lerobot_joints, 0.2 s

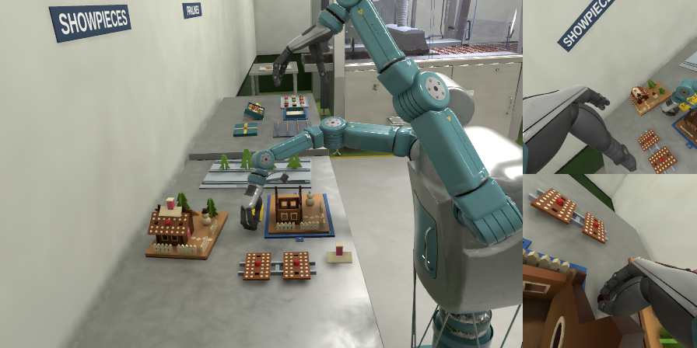R joints 108 30 -107 62 124 -48 -40, 663 -155 20, 0 0 -100, 50 86 0, 10, tips 15 34 124, 24 57 125, 7 59 126. L joints 159 -20 -47 7 54 -109 26, 496 9 525, 6 0 -100, -100 0 -6, 96, tips 15 12 123, 21 -106 124, 4 -106 125. Torso joints 203. Base. Camera 530 1039 711, 7 -92 -39, -100 -5 -6
{"right_j1.pos": 107.6, "right_j2.pos": 30.0, "right_j3.pos": -107.5, "right_j4.pos": 62.3, "right_j5.pos": 124.3, "right_j6.pos": -47.9, "right_j7.pos": -40.1, "right_grip.pos": 10, "right_thumb_x.pos": 15.2, "right_thumb_y.pos": 33.5, "right_thumb_z.pos": 124.0, "right_index_x.pos": 23.8, "right_index_y.pos": 56.7, "right_index_z.pos": 125.5, "right_middle_x.pos": 6.5, "right_middle_y.pos": 59.4, "right_middle_z.pos": 125.6, "left_j1.pos": 159.4, "left_j2.pos": -19.5, "left_j3.pos": -47.1, "left_j4.pos": 6.5, "left_j5.pos": 54.1, "left_j6.pos": -109.0, "left_j7.pos": 25.7, "left_grip.pos": 100, "left_thumb_x.pos": 15.2, "left_thumb_y.pos": 12.0, "left_thumb_z.pos": 123.1, "left_index_x.pos": 21.2, "left_index_y.pos": -105.7, "left_index_z.pos": 124.2, "left_middle_x.pos": 4.1, "left_middle_y.pos": -106.2, "left_middle_z.pos": 125.3, "t1.pos": 203.5, "forward.pos": 0.0, "left.pos": 0.0, "turn_left.pos": 0.0}

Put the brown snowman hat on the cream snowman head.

{"right_j1.pos": 108.6, "right_j2.pos": 30.2, "right_j3.pos": -107.1, "right_j4.pos": 62.5, "right_j5.pos": 124.1, "right_j6.pos": -49.0, "right_j7.pos": -39.5, "right_grip.pos": 0, "right_thumb_x.pos": 15.5, "right_thumb_y.pos": 39.2, "right_thumb_z.pos": 122.7, "right_index_x.pos": 23.4, "right_index_y.pos": 54.1, "right_index_z.pos": 124.7, "right_middle_x.pos": 6.1, "right_middle_y.pos": 54.7, "right_middle_z.pos": 123.4, "left_j1.pos": 159.4, "left_j2.pos": -19.5, "left_j3.pos": -47.1, "left_j4.pos": 6.6, "left_j5.pos": 54.1, "left_j6.pos": -109.0, "left_j7.pos": 25.7, "left_grip.pos": 100, "left_thumb_x.pos": 15.2, "left_thumb_y.pos": 12.0, "left_thumb_z.pos": 123.1, "left_index_x.pos": 21.2, "left_index_y.pos": -105.7, "left_index_z.pos": 124.2, "left_middle_x.pos": 4.1, "left_middle_y.pos": -106.2, "left_middle_z.pos": 125.3, "t1.pos": 203.5, "forward.pos": -0.1, "left.pos": 0.0, "turn_left.pos": 0.0}
